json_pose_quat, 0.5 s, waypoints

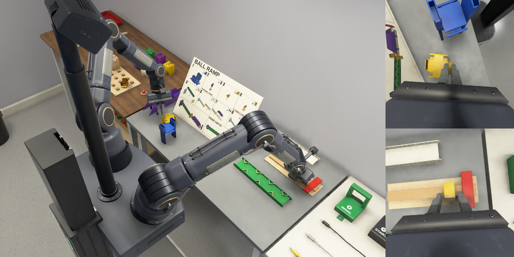R 644 -357 834, 46 0 -89, -1 -100 0, 39. L 415 298 861, -15 -33 -93, -91 41 1, 6. Base. Camera -272 -768 2015, 45 55 -70, 77 -64 -1
{"right": {"position": [0.644, -0.357, 0.834], "rotation": [0.000, 0.972, -0.003, 0.237], "gripper": 0.039}, "left": {"position": [0.415, 0.298, 0.861], "rotation": [0.155, 0.535, -0.825, 0.097], "gripper": 0.006}, "base": [0.000, 0.000, 0.000]}

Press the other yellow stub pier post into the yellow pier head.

{"right": {"position": [0.643, -0.357, 0.831], "rotation": [0.000, 0.972, 0.000, 0.237], "gripper": 0.000}, "left": {"position": [0.414, 0.298, 0.860], "gripper": 0.020}}
